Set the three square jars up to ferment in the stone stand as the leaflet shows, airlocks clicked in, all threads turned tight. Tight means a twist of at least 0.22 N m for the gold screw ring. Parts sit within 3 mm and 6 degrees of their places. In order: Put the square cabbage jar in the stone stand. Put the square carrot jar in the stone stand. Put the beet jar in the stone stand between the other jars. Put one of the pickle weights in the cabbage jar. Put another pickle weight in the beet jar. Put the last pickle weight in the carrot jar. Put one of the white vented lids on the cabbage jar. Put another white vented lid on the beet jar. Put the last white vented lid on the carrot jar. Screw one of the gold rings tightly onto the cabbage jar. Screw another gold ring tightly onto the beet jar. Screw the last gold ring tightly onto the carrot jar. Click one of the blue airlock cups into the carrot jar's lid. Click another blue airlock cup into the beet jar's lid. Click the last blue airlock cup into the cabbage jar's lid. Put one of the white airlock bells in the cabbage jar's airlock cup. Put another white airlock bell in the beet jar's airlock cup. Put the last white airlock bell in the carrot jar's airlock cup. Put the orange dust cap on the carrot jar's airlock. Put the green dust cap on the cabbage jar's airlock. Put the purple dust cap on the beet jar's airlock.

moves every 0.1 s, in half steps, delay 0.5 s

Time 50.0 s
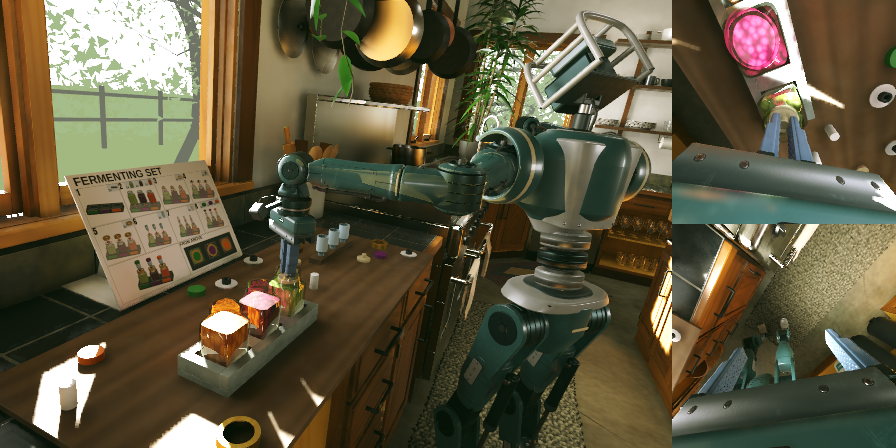C516 R663559614500600500591500542110e737515614 L484589450500600500446500584012e556532433

hold
hold
hold
L500500500500500500510
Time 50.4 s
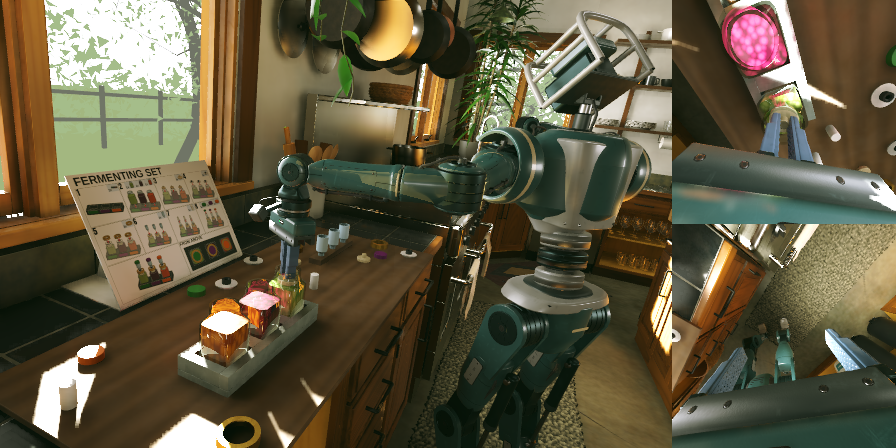C516 R663559614500600500591500542110e737515614 L484589450500600500446500584012e556532433

L500500500500500500504
L500496500
L502470504501500498500
L507440514
L523444549500504500500
L543468588500510500500e507496495
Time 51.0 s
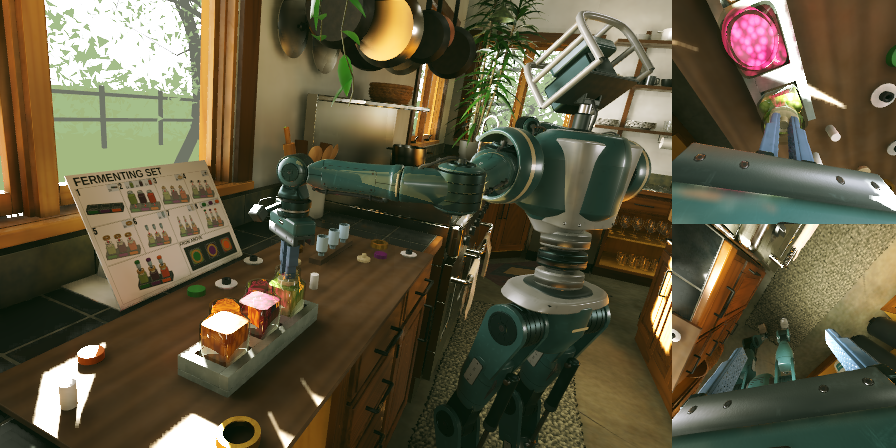C516 R663559614500600500591500542110e737515614 L484589450500600500446500584021e556532433

L553496610501514498500e504510498
L555518614501516498520e493512505
L555528616501518498500e482504511
L557532618500518500500e474502517
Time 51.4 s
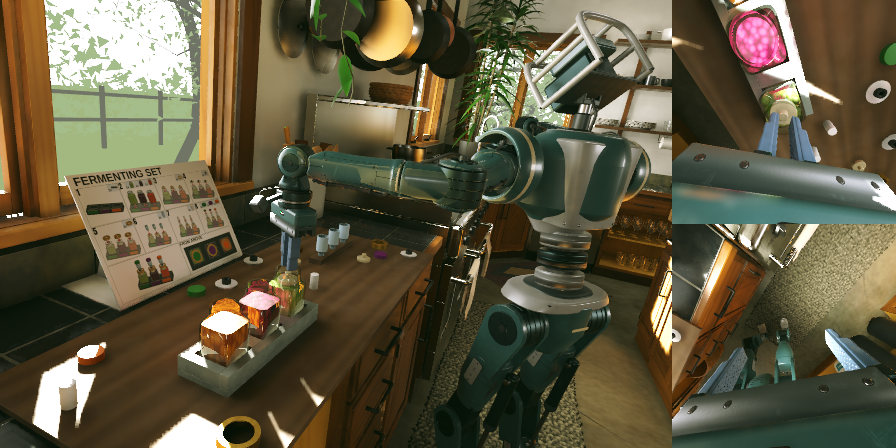C516 R663559614500600500591500542110e737515614 L485581452500600500446500584016e557529433

L557530618500518500500e468504522
L557530615501520498500e460500528
L555532614501520498500e452498538
L555530614501520498500e444498549
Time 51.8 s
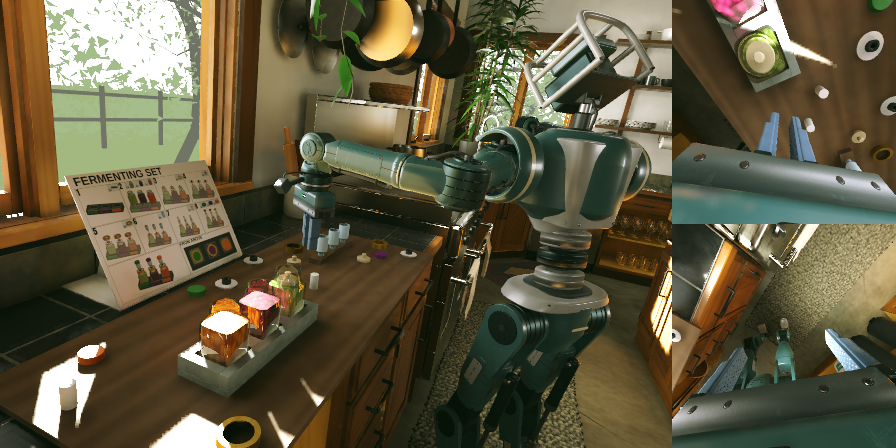C516 R663559614500600500591500542110e737515614 L496581475500600500455500589024e556530433

L557528615501520498500e438498563
L557530615501518498500
L555530614502518501500
L556532612502518501500
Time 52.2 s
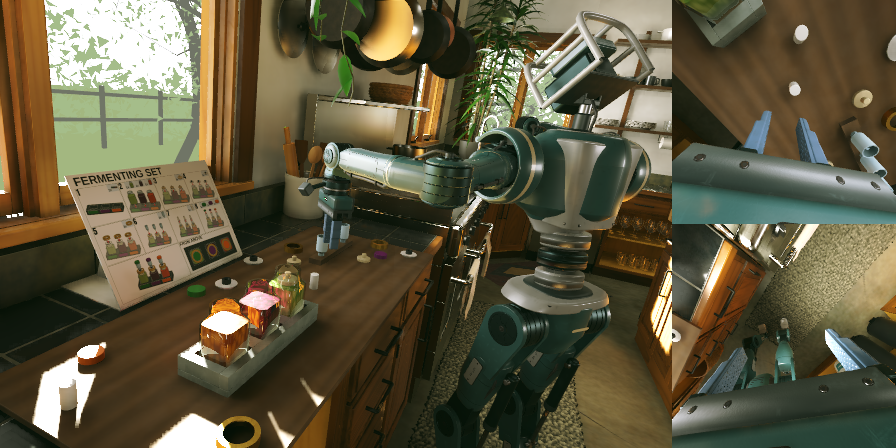C516 R663559614500600500591500542110e737515614 L508588500500600499469501595036e547530440

L553532607501514498500
L547534599501512498500
L538536578501510498500
L525534551
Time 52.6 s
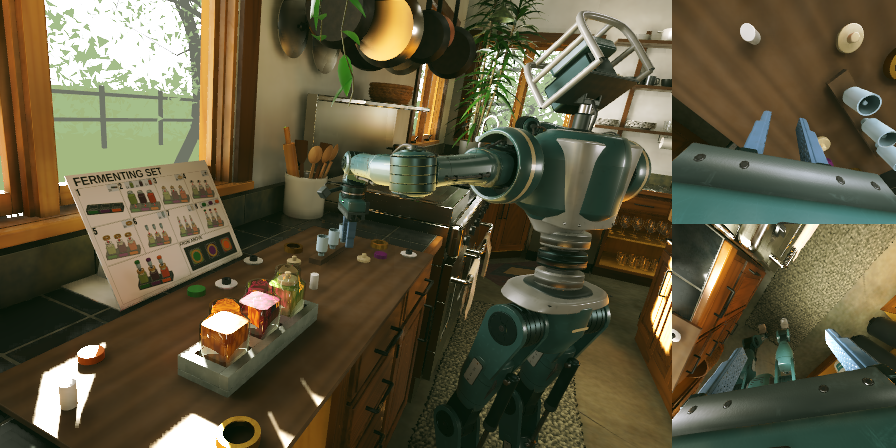C516 R663559614500600500591500542110e737515614 L520594525501600500482500598036e533529456

L512520526502502501500
hold
hold
hold
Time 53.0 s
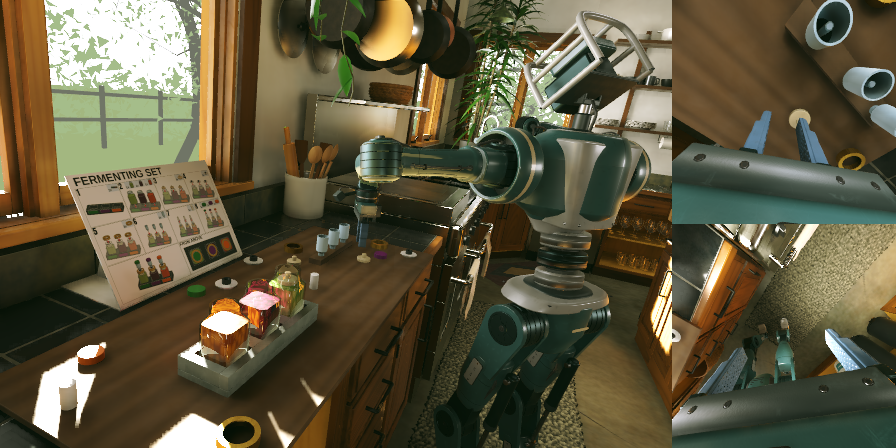C516 R663559614500600500591500542110e737515614 L530602548501600500493500600036e523529478

L500500500
hold
hold
L500516497
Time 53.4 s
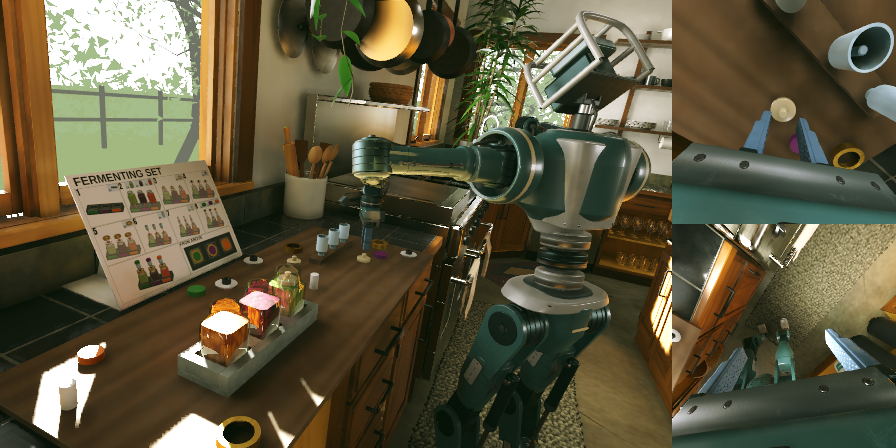C516 R663559614500600500591500542110e737515614 L533605552500600500495500600036e522529482

L500532497
L498536499
L498528499500500500470
L500514500
L500504500
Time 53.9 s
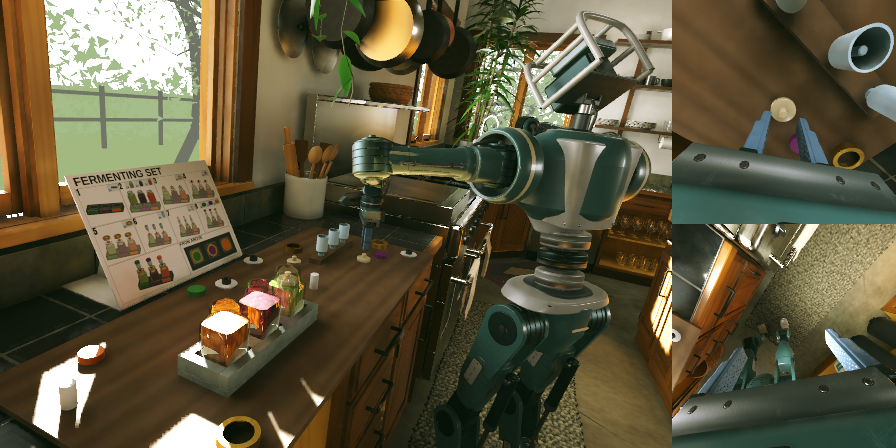C516 R663559614500600500591500542110e737515614 L533606552500600500495500600036e522529482

hold
hold
hold
L500494497
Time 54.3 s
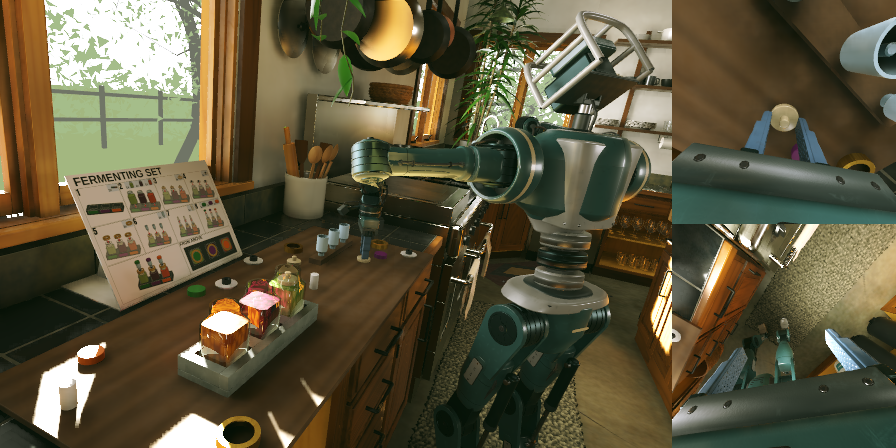C516 R663559614500600500591500542110e737515614 L533612552501600500495500600025e522531483

L492472485
L483446467
L468438436
L456444410
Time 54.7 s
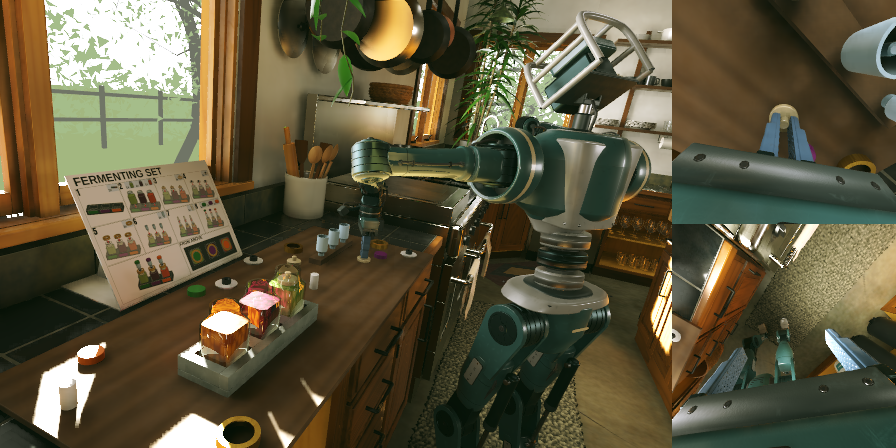C516 R663559614500600500591500542110e737515614 L533612552500600500495500600012e522531483

L448454395e554498391
L447462390e562506395
L447466390e564510407
L447466390e564510423
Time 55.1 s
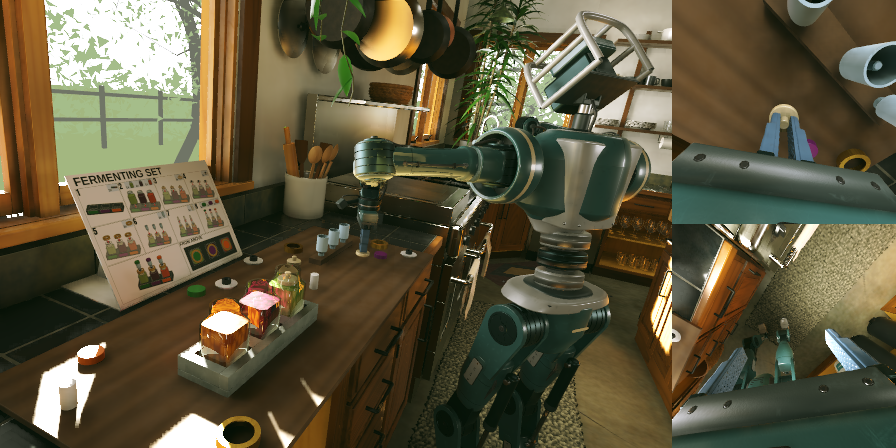C516 R663559614500600500591500542110e737515614 L529603544500600500495500600012e525529472

L445466389
L445466389499500502500
L445466389
L445466389e546504465
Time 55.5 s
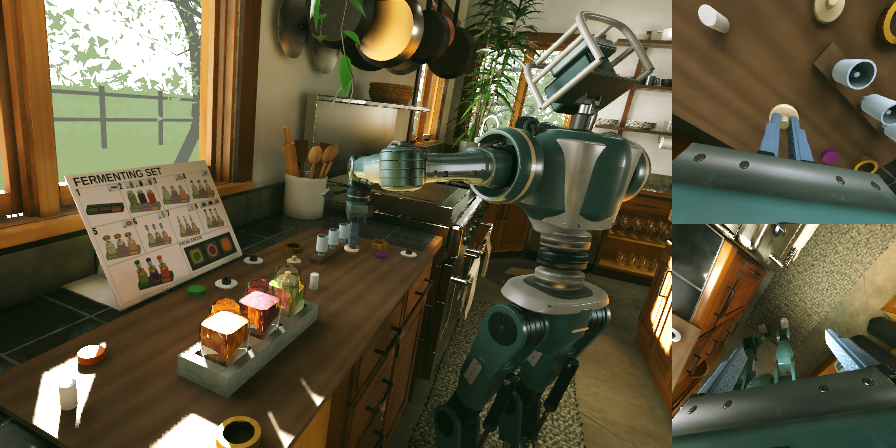C516 R663559614500600500591500542110e737515614 L518594521501600501495499600012e538529450

L445466389e535502475
L445466389e526496483
L445464389e519492487
L447464390e507492495
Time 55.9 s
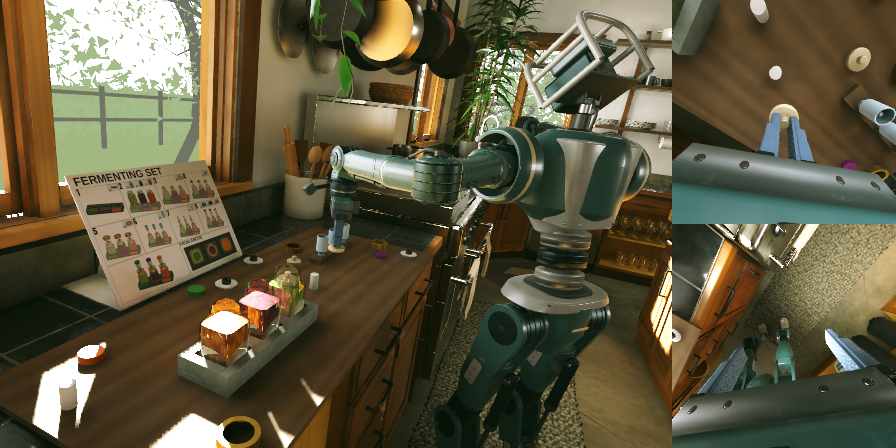C516 R663559614500600500591500542110e737515614 L506586497500600501495499600012e551530437

L447466390e500494500
L445466389e490488505
L444470391e477486512
L444476391
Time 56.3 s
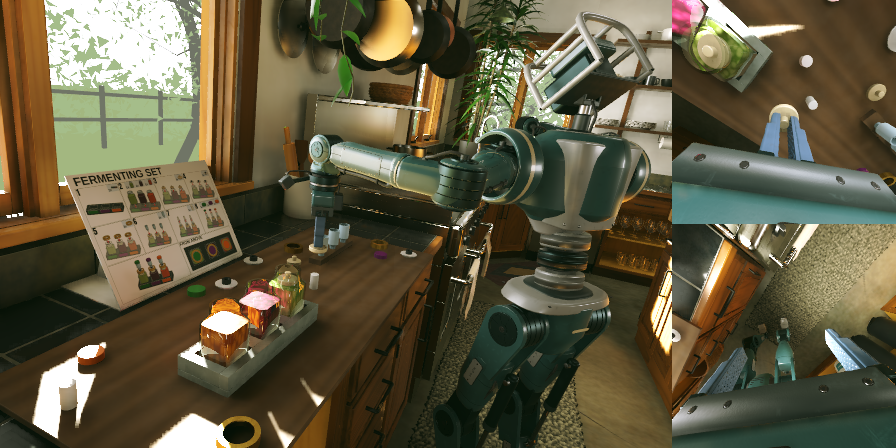C516 R663559614500600500591500542110e737515614 L495579472500600501495499600012e557529432

L447496396
L452522409
L467540440
L484546473
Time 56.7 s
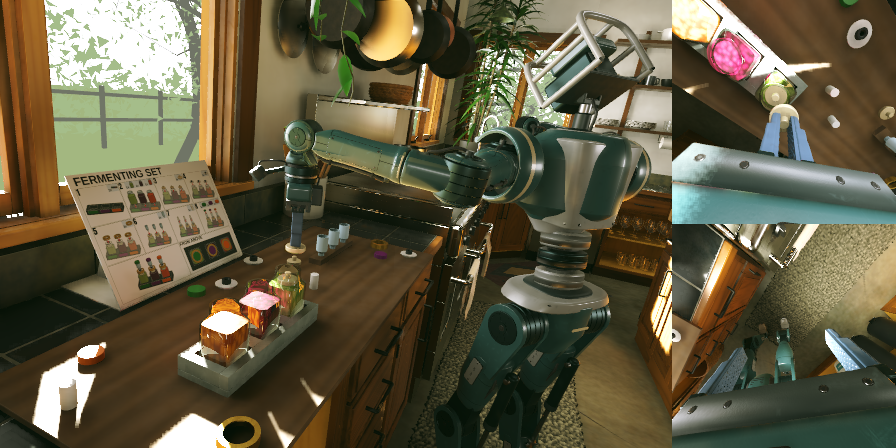C516 R663559614500600500591500542110e737515614 L484571448501600501495499600012e556527434

L494532492
hold
hold
hold
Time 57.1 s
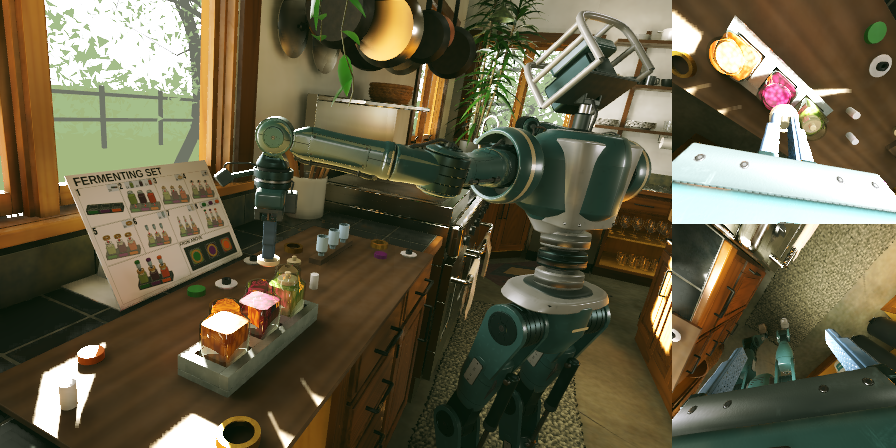C516 R663559614500600500591500542110e737515614 L475575429501600501495499600012e548526439

hold
hold
hold
L499502502
L496506502497500500500
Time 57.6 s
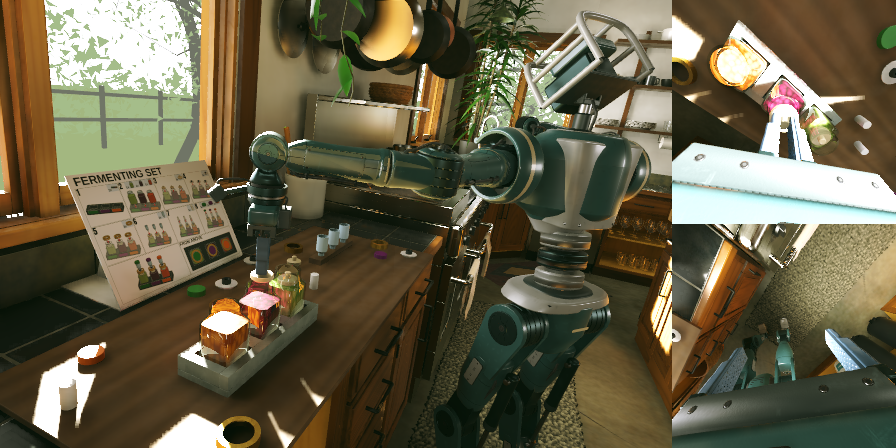C516 R663559614500600500591500542110e737515614 L474579428500600500495500600012e547527440

L494508500
L497510500
L500510500
L501512498
L500512500
L500510500
L500510500
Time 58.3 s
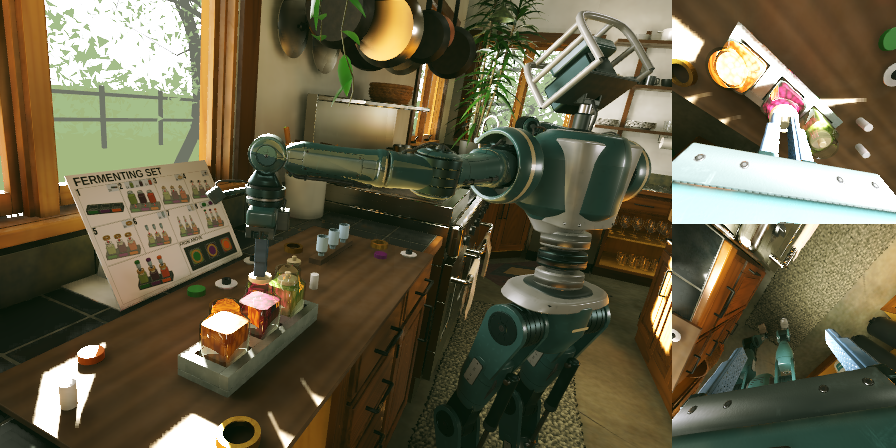C516 R663559614500600500591500542110e737515614 L473580428500600499495501600012e547527440

L500510500e499514502
L500512500e500510500
L500512500e503506500
L500510500
